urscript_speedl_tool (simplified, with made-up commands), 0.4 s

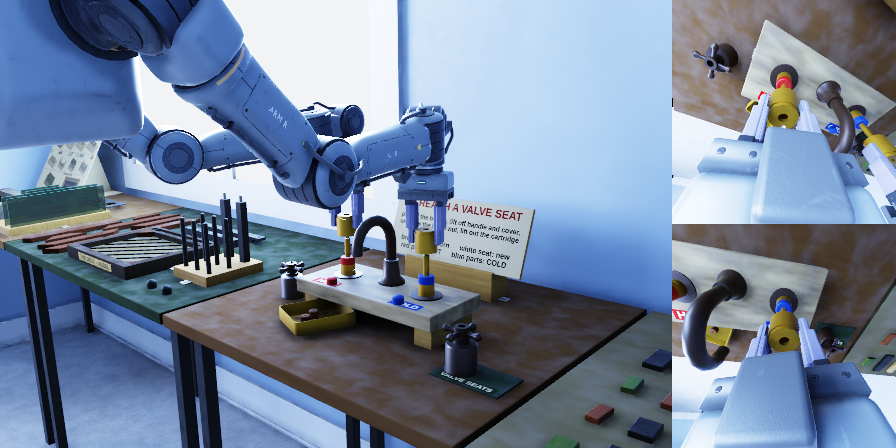R 159 307 1184, 0 100 0, 90 0 -44, 41. L 12 306 1334, 0 100 0, 88 0 -47, 41. Base. Camera 496, -1 23 97, 100 4 0

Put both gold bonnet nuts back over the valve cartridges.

right: speedl(in_tool([0.000, 0.000, 0.071, -0.01, 0.00, -0.02]), a=5)
right: rq_move(173)
left: speedl(in_tool([0.001, -0.001, 0.072, 0.01, 0.01, -0.11]), a=5)
left: rq_move(174)
set_base([0.000, 0.000, 0.000])
